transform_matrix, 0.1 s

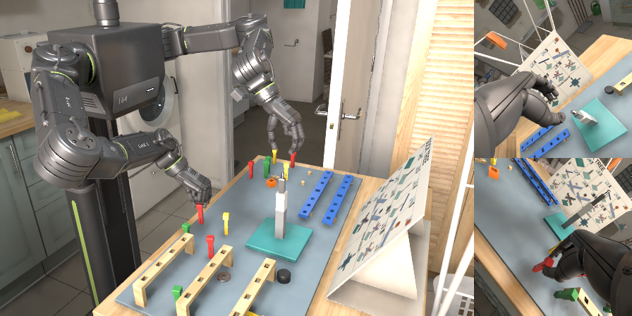R 367 -78 926, 0 0 -100, 96 28 0, 7, tips 13 25 104, 13 50 105, 6 37 53, -8 35 47, -18 35 43. L 586 -38 1120, 0 -1 -100, -100 5 0, 31, tips 13 -17 104, 20 -61 105, 5 -61 105, -8 -34 55, -18 -32 50. Base. Camera 860 -811 1476, -41 80 -43, 89 45 -2
right matrix: -0.278 0.961 -0.001 0.367 0.961 0.278 0.000 -0.078 0.000 -0.001 -1.000 0.926; gripper: 0.007; thumb: 0.013 0.025 0.104; index: 0.013 0.050 0.105; middle: 0.006 0.037 0.053; ring: -0.008 0.035 0.047; little: -0.018 0.035 0.043
left matrix: -0.048 -0.999 -0.003 0.586 -0.999 0.048 -0.014 -0.038 0.014 0.002 -1.000 1.120; gripper: 0.031; thumb: 0.013 -0.017 0.104; index: 0.020 -0.061 0.105; middle: 0.005 -0.061 0.105; ring: -0.008 -0.034 0.055; little: -0.018 -0.032 0.050
base: 0.000 0.000 0.000

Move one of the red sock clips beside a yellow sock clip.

right matrix: -0.278 0.960 -0.013 0.369 0.960 0.279 -0.002 -0.079 0.002 -0.013 -1.000 0.916; gripper: 0.000; thumb: 0.014 0.036 0.101; index: 0.015 0.039 0.101; ring: -0.008 0.035 0.048
left matrix: -0.048 -0.999 -0.003 0.586 -0.999 0.048 -0.014 -0.038 0.014 0.003 -1.000 1.120; index: 0.021 -0.061 0.105; middle: 0.006 -0.061 0.105; little: -0.017 -0.033 0.049
